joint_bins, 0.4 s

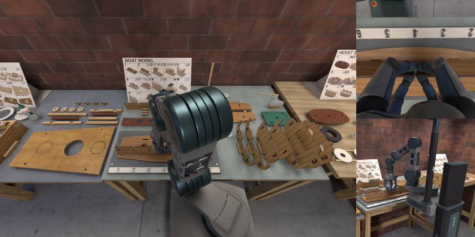R joints -53 30 -7 143 -6 50 -18, 331 230 33, -14 1 -99, 71 70 -9, 8, tips 0 -13 156, 14 0 156, 0 14 157, -14 0 156. Torso joints 580. Base. Head 0 52. Camera 17 162 666, 62 0 -78, 0 -100 0

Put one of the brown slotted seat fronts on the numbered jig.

74 195 125 134 143 103 104 0 128 128 128 128 128 128 128 128 128 128 128 128 128 128 128 128 128 128
